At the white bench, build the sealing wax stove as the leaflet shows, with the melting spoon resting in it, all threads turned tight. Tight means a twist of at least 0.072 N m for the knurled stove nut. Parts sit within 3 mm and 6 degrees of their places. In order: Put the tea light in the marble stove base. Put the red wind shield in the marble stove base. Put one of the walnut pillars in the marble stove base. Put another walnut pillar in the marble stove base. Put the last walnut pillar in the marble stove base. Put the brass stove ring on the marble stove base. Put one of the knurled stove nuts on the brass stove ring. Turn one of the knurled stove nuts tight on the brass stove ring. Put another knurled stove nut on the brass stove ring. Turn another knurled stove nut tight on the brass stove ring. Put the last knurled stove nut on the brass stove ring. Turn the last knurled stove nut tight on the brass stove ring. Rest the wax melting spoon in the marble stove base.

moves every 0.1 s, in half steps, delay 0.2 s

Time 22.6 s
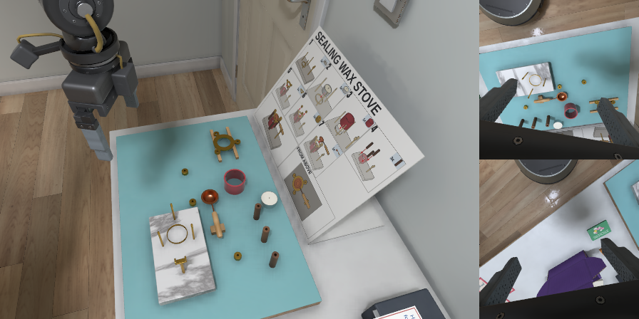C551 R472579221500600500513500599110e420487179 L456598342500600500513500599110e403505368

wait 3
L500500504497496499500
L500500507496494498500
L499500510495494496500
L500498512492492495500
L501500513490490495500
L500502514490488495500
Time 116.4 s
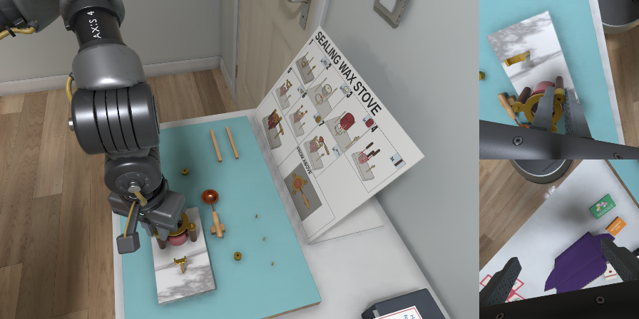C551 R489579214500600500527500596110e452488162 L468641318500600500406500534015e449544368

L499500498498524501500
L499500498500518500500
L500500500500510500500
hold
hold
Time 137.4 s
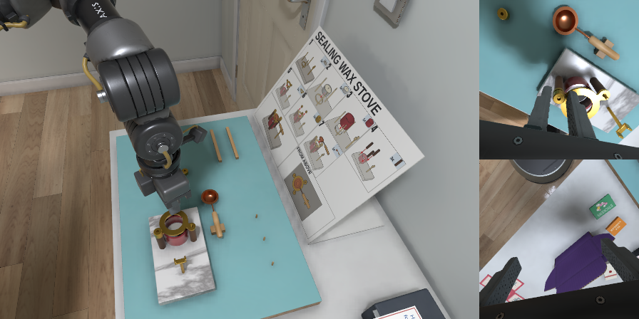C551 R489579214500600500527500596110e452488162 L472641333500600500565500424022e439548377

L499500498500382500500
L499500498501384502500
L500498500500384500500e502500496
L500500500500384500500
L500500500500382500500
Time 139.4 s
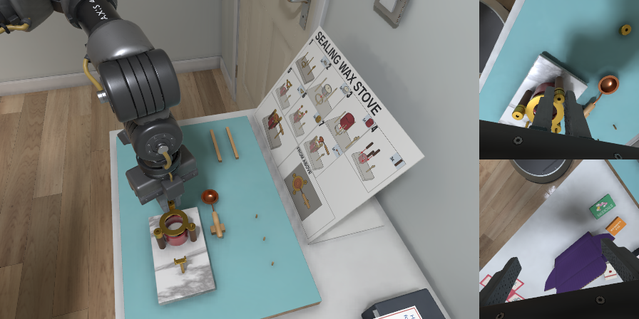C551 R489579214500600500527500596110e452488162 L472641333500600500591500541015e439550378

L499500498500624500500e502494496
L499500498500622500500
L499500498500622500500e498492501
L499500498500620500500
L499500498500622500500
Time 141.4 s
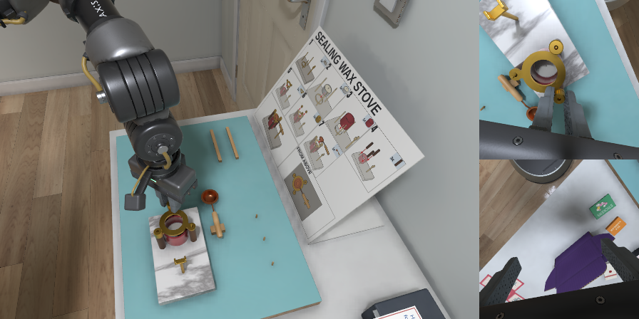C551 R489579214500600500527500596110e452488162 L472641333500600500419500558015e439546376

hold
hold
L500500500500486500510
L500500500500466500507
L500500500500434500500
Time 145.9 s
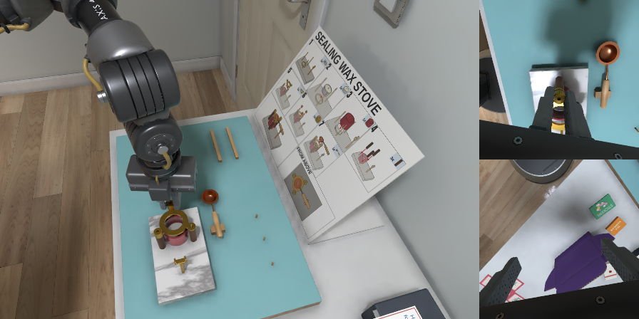C551 R489579214500600500527500596110e452488162 L472641333500600500598500478015e439549377

L499500498500622500500e498494501
L499500498500620500500
L499500498500622500500
L499500498500624500500e502494496
L499500498500622500500
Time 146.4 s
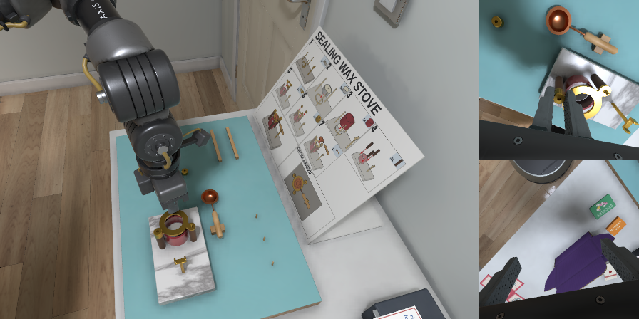C551 R489579214500600500527500596110e452488162 L472641333500600500537500407015e439548377

L499500498500622500500
L499500498500622500500
L500500500500624500500e501492497
L500500500500622500500
L500500500500622500500
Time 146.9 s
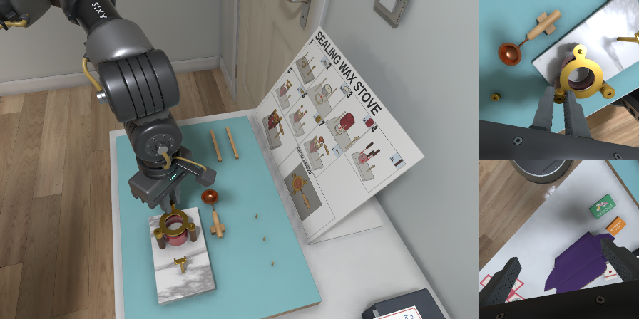C551 R489579214500600500527500596110e452488162 L472641333500600500435500424015e439548377

L500500500500622500500
L500500500500622500500e502492496
L500500500500620500500
L500500500500608500500
L500500500500588500500
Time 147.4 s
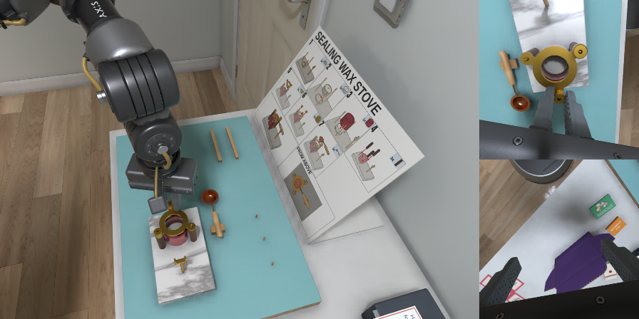C551 R489579214500600500527500596110e452488162 L472641332500600500402500521015e439546376

L500500500500554500500
hold
hold
L500500500500500500500
hold
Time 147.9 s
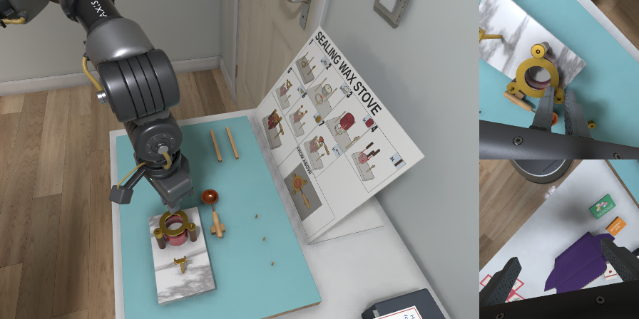C551 R489579214500600500527500596110e452488162 L472641333500600500434500575015e439546376

hold
L500500500500486500510
L500500500500468500507e502496496
L500500500500434500500
L500500500500404500500
L500500500500386500500
L500500500500384500500e500500500
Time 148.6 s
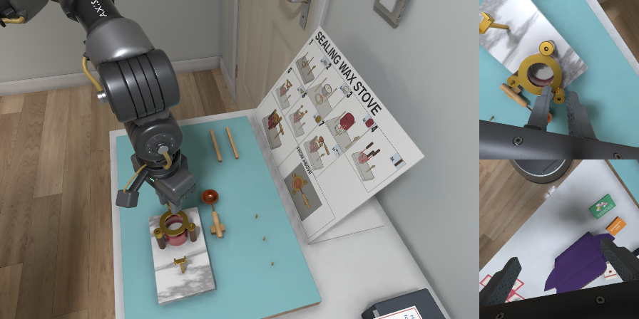C551 R489579214500600500527500596110e452488162 L472641333500600500418500558022e439545376

L500500500500384500500
L499500498500382500500
L499500498500384500500
L500500500501384502500e501504502
L498500501501384502500
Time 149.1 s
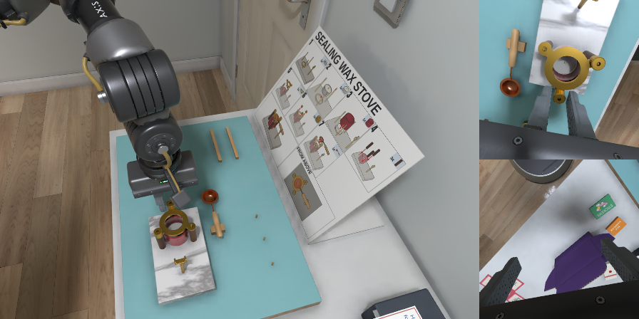C551 R489579214500600500527500596110e452488162 L472641332500600500412500452022e439547377

L500498500500384500500e498498501
L500498500500384500500
L500500500500384500500
L499500498500384500500e500504500
L500500500500382500500
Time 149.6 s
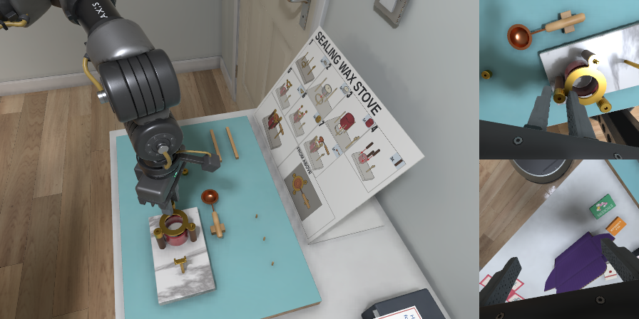C551 R489579214500600500527500596110e452488162 L472641333500600500496500400022e439548377

L500500500500384500500
L500500500501382502500e503502498
L500500500501384502500
L500500500500382500500
L499500498500382500500e500502500
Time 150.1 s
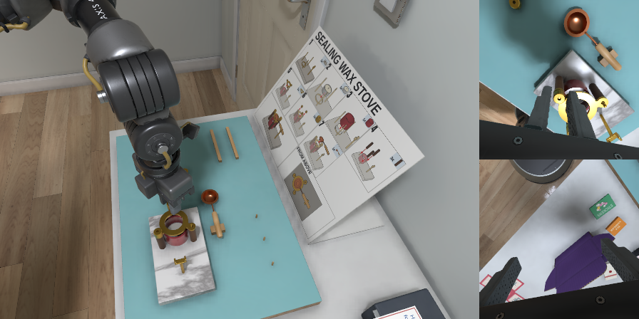C551 R489579214500600500527500596110e452488162 L472641333500600500578500437022e439549377

L500500500500386500500
L500498500500398500500
L500500500500420500486
L500500500500480500500
L500500500500544500500
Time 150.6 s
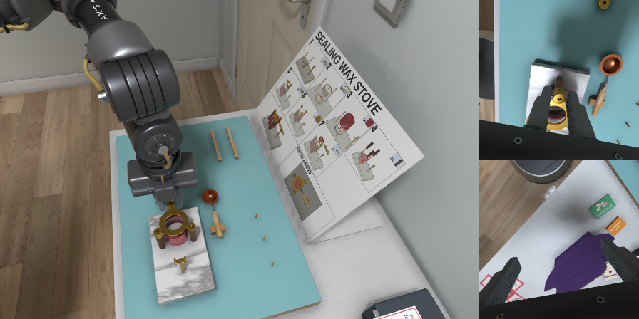C551 R489579214500600500527500596110e452488162 L472641333500600500595500531022e439550378

L500500500500588500500e502492496
L500500500500606500500
L500500500500614500500
L500500500500614500500
L500500500500614500500e502492496
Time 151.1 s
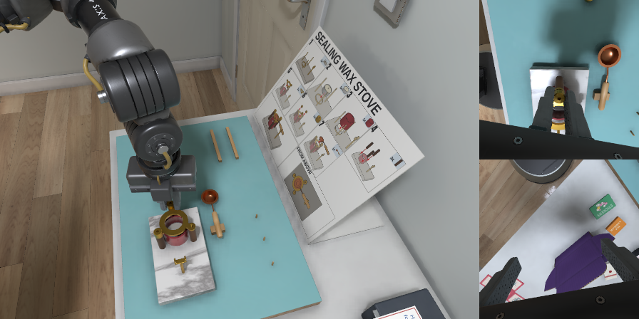C551 R489579214500600500527500596110e452488162 L472641332500600500600500496015e439549378

L500500500500616500500
L500500500500616500500
L500500500500616500500e500494500
L500500500500614500500
L500500500499614498500
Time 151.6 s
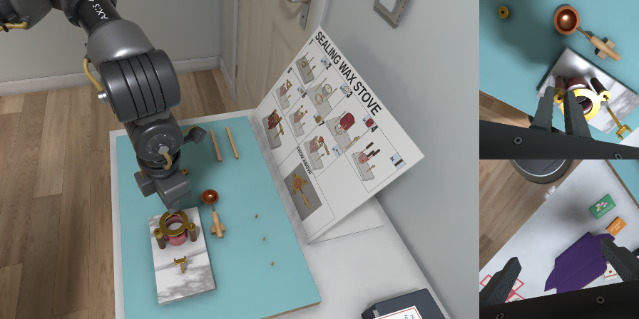C551 R489579214500600500527500596110e452488162 L472641333500600500549500413015e439549377

L500500500499614498500e499494498
L500500500500616500500
L500500500500616500500
L500500500500614500500
L499500498500592500500
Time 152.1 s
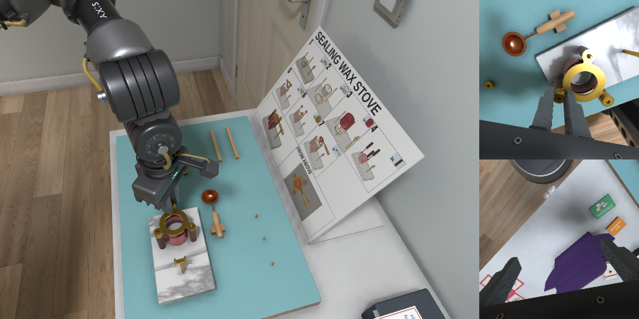C551 R489579214500600500527500596110e452488162 L472641333500600500452500412015e439547377

L499500498500568500500e502492496
L499500498500548500500
L500500500500536500500
L500500500500526500500
L500500500500516500500
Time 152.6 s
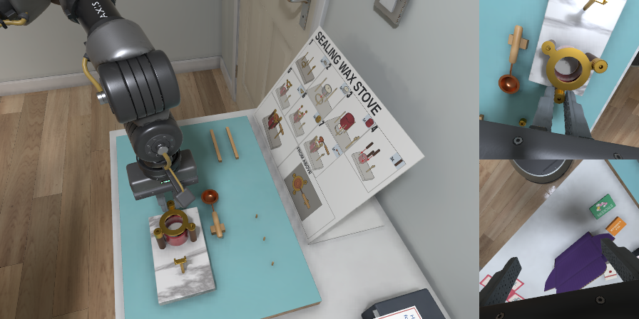C551 R489579214500600500527500596110e452488162 L472641333500600500405500470015e439546376

L500500500500508500500
hold
hold
L500500500500502500510
L500500500500502500509
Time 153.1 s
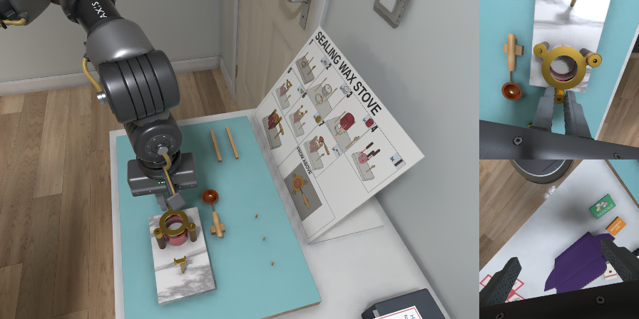C551 R489579214500600500527500596110e452488162 L472641333500600500402500480015e439546376

hold
hold
L498498501500496500500
L499484503500480500500
L501472509500460500506
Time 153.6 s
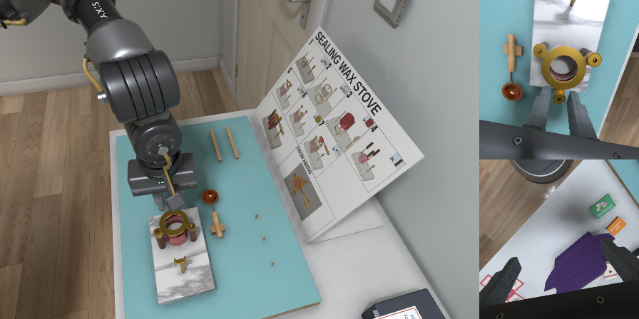C551 R489579214500600500527500596110e452488162 L472641333500600500402500480024e439546376

L501472528500434500500
L502484548500414500500
L502492563500400500500e459504526
L503498569500392500500e459506526
L504500571500388500500e459510526
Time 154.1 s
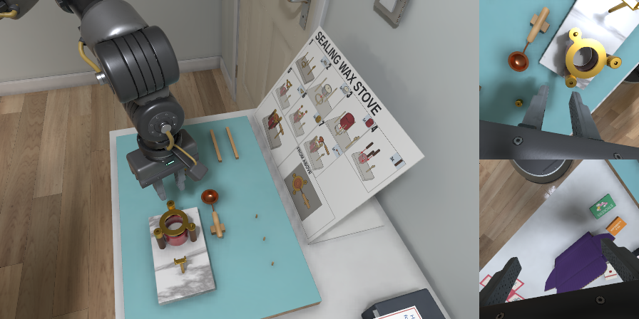C551 R489579214500600500527500596110e452488162 L473636341500600500431500427030e432546381

L503500569500388500500e465514520
L504502571500388500500e467514519
L503506569501388502500
L502522563503390501500
L500538549503394501500
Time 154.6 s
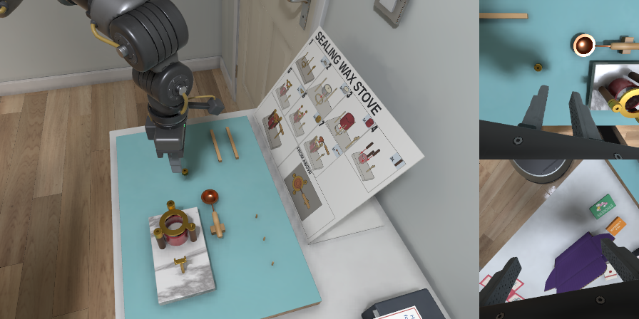C551 R489579214500600500527500596110e452488162 L473637358500600499514499401030e424548386

L502542529502416499500
L502536511500442500500
L499522503500470500500
L499508498
hold
